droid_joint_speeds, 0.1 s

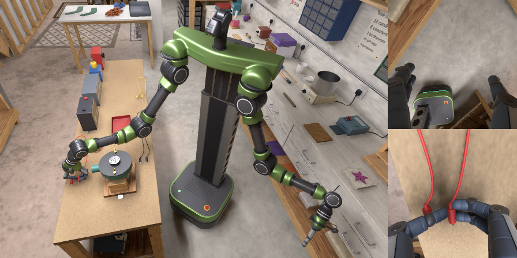R joints 21 33 68 -9 -65 -158, 682 -451 845, 1 9 -100, -76 64 5, 6, tips 0 -14 126, 12 7 130, -12 11 130. L joints 84 22 78 44 -96 92, 226 739 802, 8 6 -100, 99 -15 7, 126, tips 0 75 145, 12 -74 147, -12 -74 147. Torso joints 592. Base. Camera 956 424 1972, -62 -35 -70, -54 84 5

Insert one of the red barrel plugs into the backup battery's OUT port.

[0.00, 0.01, 0.15, 0.01, -0.16, -0.03, 1.00, 0.000, 0.000, 0.000, 0.000, 0.000, 0.000, 0.000, 0.000, 0.000, 0.00, 0.00, 0.00, 0.00, 0.00, 0.00, 0.00, 0.000, 0.000, 0.000, 0.000, 0.000, 0.000, 0.000, 0.000, 0.000, 0.000, 0.000, 0.000, 0.00]
